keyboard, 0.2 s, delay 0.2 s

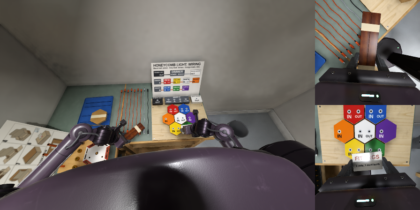R 202 662 224, -4 95 30, 99 0 14, 84. L -191 655 166, 23 95 20, 68 -1 -73, 50. Base. Head -8 58. Camera 788, 0 85 52, 100 0 0

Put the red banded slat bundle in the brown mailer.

R> x5 L> x10 B -45 -7 3.4
